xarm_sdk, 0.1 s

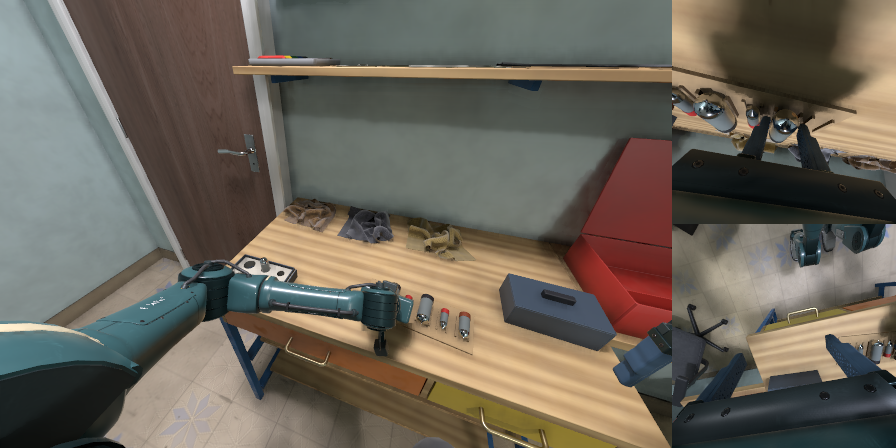R 362 -316 997, 0 0 -100, 0 100 0, 110. L 530 38 808, 71 -6 -70, 9 100 0, 38. Base. Head 20 34. Camera 112 30 1311, 77 28 -56, 34 -94 0
right.set_servo_cartesian([361.9, -316.0, 997.5, -180.0, 0.0, -180.0])
right.set_gripper_position(850)
left.set_servo_cartesian([529.8, 37.6, 808.4, 179.7, 45.2, 174.3])
left.set_gripper_position(294)
base.move(0.0, 0.0, 0.0)
head.move(20.1, 34.4)

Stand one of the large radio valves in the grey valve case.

right.set_servo_cartesian([361.9, -316.2, 997.7, -180.0, 0.0, -180.0])
left.set_servo_cartesian([529.8, 37.7, 808.5, 179.7, 45.2, 174.3])
left.set_gripper_position(271)
base.move(-0.2, 0.1, 0.0)
